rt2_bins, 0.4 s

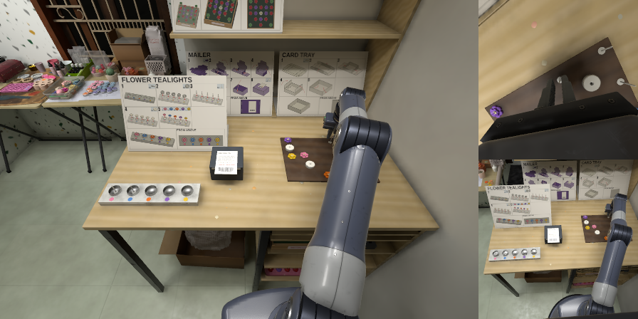R 702 -326 44, 29 -11 -95, -35 -94 0, 16. Base. Head -6 45. Camera 23 144 632, 70 -7 -71, -10 -99 0

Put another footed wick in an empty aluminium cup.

0 128 128 128 128 128 128 255 128 128 128 128 128
